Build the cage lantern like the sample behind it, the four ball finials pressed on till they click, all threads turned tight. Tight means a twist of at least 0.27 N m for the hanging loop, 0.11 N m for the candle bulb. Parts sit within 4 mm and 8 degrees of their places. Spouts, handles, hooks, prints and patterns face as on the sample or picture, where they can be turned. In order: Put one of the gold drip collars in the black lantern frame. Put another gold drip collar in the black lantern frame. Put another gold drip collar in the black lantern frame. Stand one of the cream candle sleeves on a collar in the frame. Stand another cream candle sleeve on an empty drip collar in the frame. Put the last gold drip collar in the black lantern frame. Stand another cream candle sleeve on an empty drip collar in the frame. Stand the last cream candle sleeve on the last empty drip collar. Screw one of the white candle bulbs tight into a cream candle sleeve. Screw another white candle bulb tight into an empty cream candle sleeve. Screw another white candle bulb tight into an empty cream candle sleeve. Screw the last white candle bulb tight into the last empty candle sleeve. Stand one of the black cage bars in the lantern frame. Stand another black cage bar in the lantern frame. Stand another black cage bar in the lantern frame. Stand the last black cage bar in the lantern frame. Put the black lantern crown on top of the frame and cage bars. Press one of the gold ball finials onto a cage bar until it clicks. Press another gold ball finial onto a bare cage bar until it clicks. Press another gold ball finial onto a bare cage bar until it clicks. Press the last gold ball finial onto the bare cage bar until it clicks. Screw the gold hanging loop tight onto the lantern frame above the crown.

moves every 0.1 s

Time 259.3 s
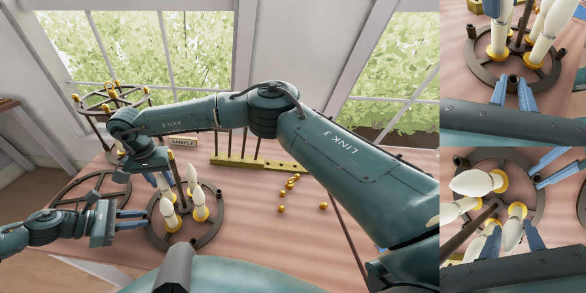C541 R460606321514599501402514489040e525540313 L446627304580550532538499407020e369558232

R500500500500468500500
hold
hold
R500500500500500500500
hold
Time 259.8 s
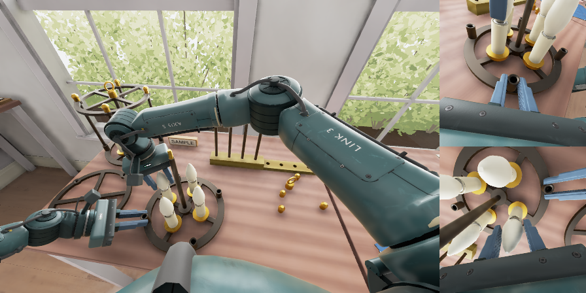C541 R460605321513599505408514462040e525538313 L446627304580550532538499407020e369558232

R500500500500504500487
R500500500500523500500
R500501499500542500500
R500501499500552500500
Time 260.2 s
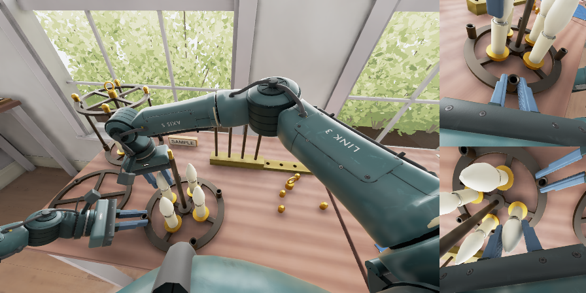C541 R460605321514599502402514483033e525538313 L446627304580550532538499407020e369558232

R500501499500554500500
R500501499500555500500
R500501499500554500500
R500501499500554500500
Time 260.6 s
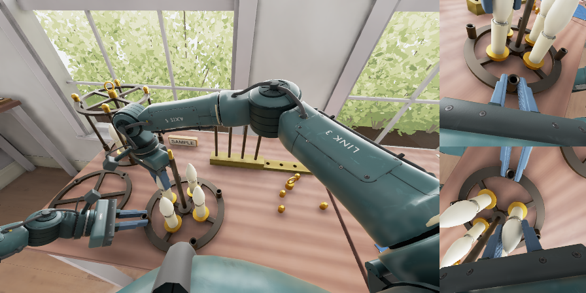C541 R459605321510599490426514565033e526539313 L446627303580550532538499407020e369558232

R500501499500552499500
R500501499500540499500
R501501499500526500500
R501501499499519500500
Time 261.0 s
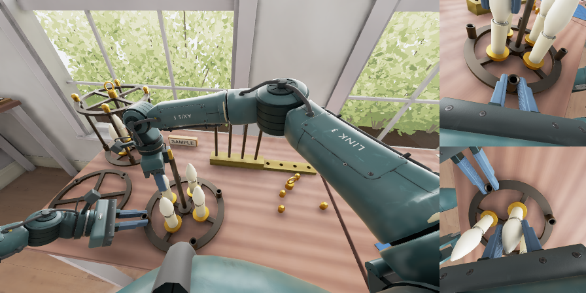C541 R459605321503599486472514595033e530539315 L446627303580550533538499407020e369558232

R501501499499518499500
R501501499499517499500
R501501499499520499500
R501501499499532499500
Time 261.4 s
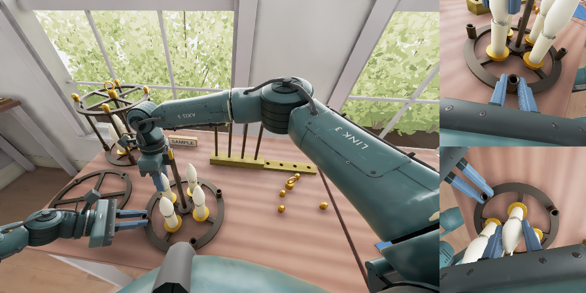C541 R459605321499599486503514599033e532539315 L446627304580550533538499407020e369558232

R501501499499546499500
R501502499499553499500e511489502
R501502499499550500500
R501502498499532500500
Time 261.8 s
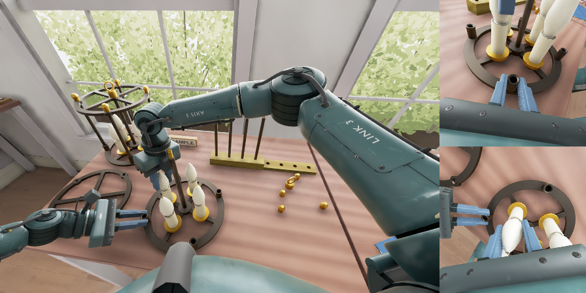C541 R459605321491599489560514579033e536534316 L446627304580550533538499407020e369558232

R500500500500494500500
hold
hold
hold
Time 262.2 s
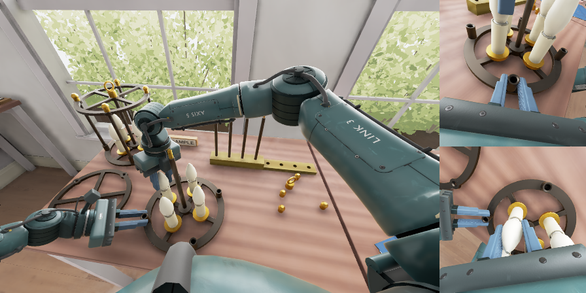C541 R459605321490599489563514576033e536535316 L446627304580550533538499407020e369558232

hold
R500500500500500500510
R500500500500500500508
hold
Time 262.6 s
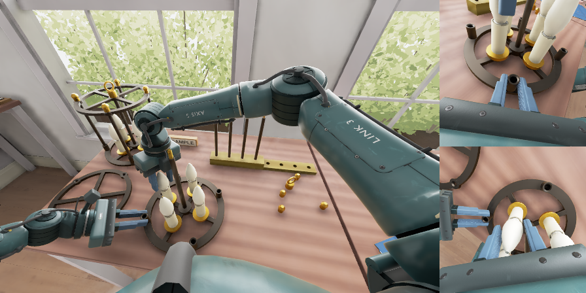C541 R459605321490599489563514576041e536535316 L446627304580550533538499407020e369558232

hold
R500500500500498500500
R500500500500482500500
R500501499500464500500
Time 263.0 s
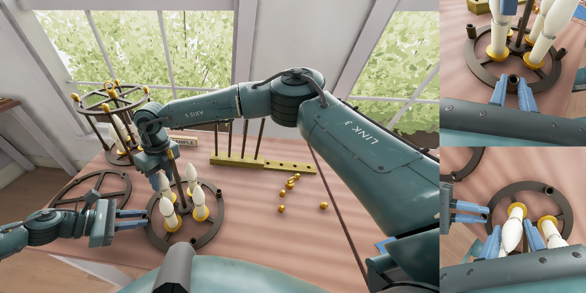C541 R459605321492599488548514586041e535535316 L446627304580550533538499407020e369558232

R501501499499455500500
R501500499499455499500
R500500499500470500500
R500500500500488500500
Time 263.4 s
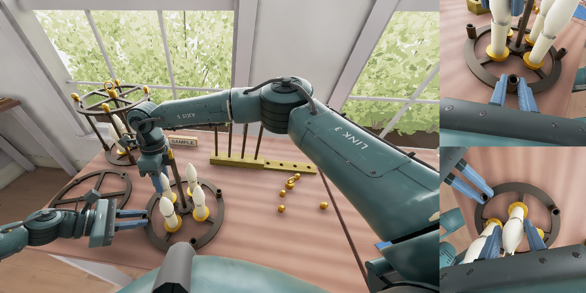C541 R459606321500599485501515599041e531539315 L446627304580550533538499407020e369558232

hold
hold
R500500500500501500486
hold
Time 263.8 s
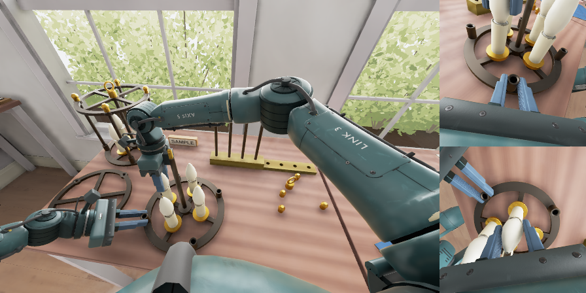C541 R459606321500599485499515599034e531539315 L446627304580550533538499407020e369558232

R500500500
hold
R500500500500502500500
R499500500500519500500
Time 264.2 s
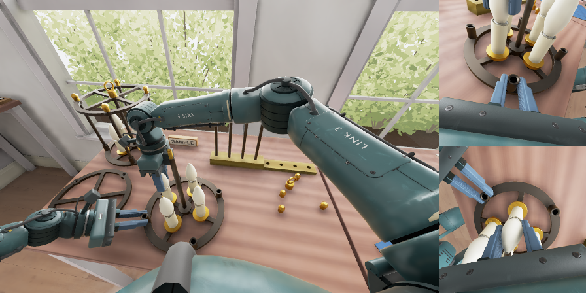C541 R459606321500599485503515599033e531539315 L446627304580550533538499407020e369558232

R499501500500537500500
R499500500500530500500
R501500499500514500500
hold
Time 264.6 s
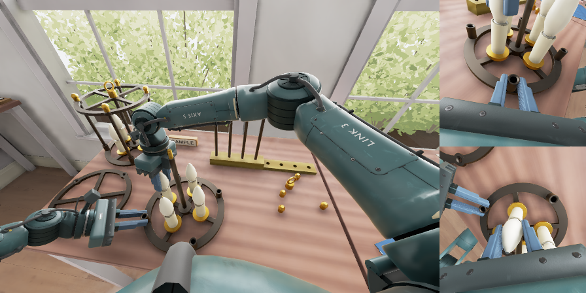C541 R459606321494599488535514593033e534537316 L446627303580550532538499407020e369558232

hold
R500500499498501499514 L500500500500500500517
hold
hold
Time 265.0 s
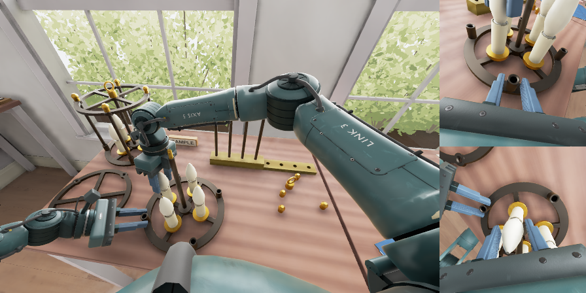C541 R459606321494599486535515592047e534537316 L446627304580550532538500407035e369558232

hold
hold
hold
R500499500 L500498500
R500487500 L498486501499500501500
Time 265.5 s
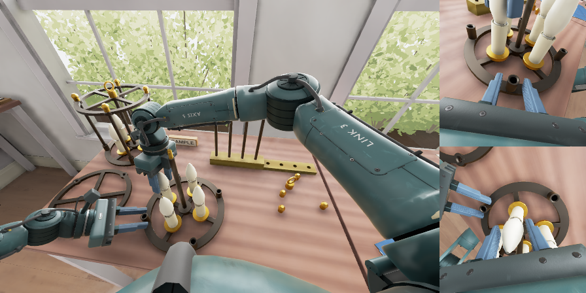C541 R459605321495599486536515592047e534537316 L446626303580550532538499407037e369557232

R500472502 L495471502499500503500
R504460509501497500500 L484462507498500506500
R510457519502494499500 L472461513497500507500
R516464530502495498500 L465462518497500507500
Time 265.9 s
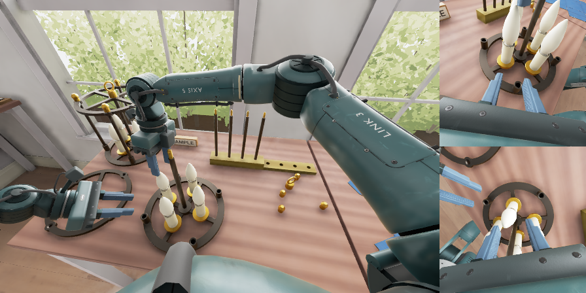C541 R461591325495599487532514594047e536530316 L439612307576557531538500407037e368549229

R522472539502498498500 L462462520497500507500
R528477541502499499500 L462463519497499507500
R533478540502498499500 L461463518497499507500
R536477534502497499500 L462462517497498508500e501486504
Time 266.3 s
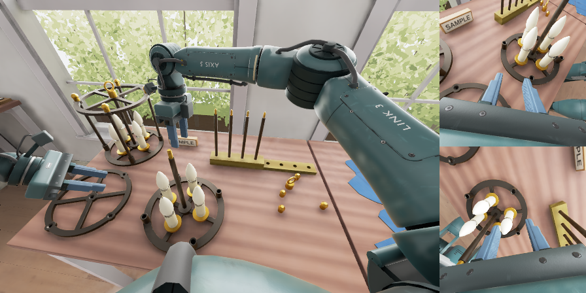C541 R475578343498599490528510595047e542526316 L420594316569567529539499408037e367544227

R539476528503496499500 L463461515496497508500e501485504
R542476525503495499500 L463460512496495509500e501486503
R543476525502495499500 L463459509495493510500e502484503
R543478527502495499500e524489497 L463458504495491510500
